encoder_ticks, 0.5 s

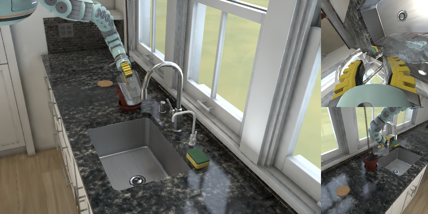R joints -42 25 -23 -10 -49 -30 80, 479 249 478, 62 -54 -57, -23 57 -79, 47. Torso joints 971. Camera 1072 -987 1074, -28 83 -48, 94 34 4
1573,2332,1792,1940,1491,1708,2956,47,971

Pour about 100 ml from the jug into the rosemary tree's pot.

1599,2350,1779,1919,1536,1736,2973,38,972
